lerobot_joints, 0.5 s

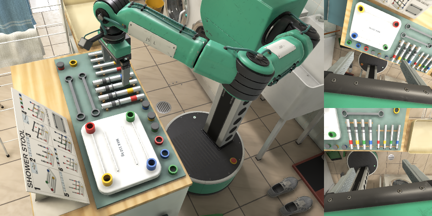R joints -12 123 25 119 -57 83 -142, 442 -373 1307, 0 0 -100, 0 -100 0, 110. L joints 106 15 -90 76 104 -98 62, 640 21 1294, 0 0 -100, 0 -100 0, 110. Torso joints 777. Base. Camera 921 592 1906, -41 -48 -78, -82 56 8
{"right_j1.pos": -12.1, "right_j2.pos": 122.6, "right_j3.pos": 24.7, "right_j4.pos": 118.9, "right_j5.pos": -57.4, "right_j6.pos": 83.0, "right_j7.pos": -142.5, "right_grip.pos": 100, "left_j1.pos": 106.5, "left_j2.pos": 15.2, "left_j3.pos": -89.9, "left_j4.pos": 76.0, "left_j5.pos": 104.3, "left_j6.pos": -98.0, "left_j7.pos": 61.8, "left_grip.pos": 100, "t1.pos": 776.9, "forward.pos": 0.0, "left.pos": 0.0, "turn_left.pos": 0.0}

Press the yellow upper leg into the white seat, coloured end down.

{"right_j1.pos": -8.8, "right_j2.pos": 119.5, "right_j3.pos": 20.0, "right_j4.pos": 117.7, "right_j5.pos": -57.4, "right_j6.pos": 83.8, "right_j7.pos": -141.4, "right_grip.pos": 100, "left_j1.pos": 106.5, "left_j2.pos": 15.2, "left_j3.pos": -89.9, "left_j4.pos": 76.0, "left_j5.pos": 104.3, "left_j6.pos": -98.0, "left_j7.pos": 61.8, "left_grip.pos": 100, "t1.pos": 777.2, "forward.pos": 0.0, "left.pos": 0.0, "turn_left.pos": 0.0}
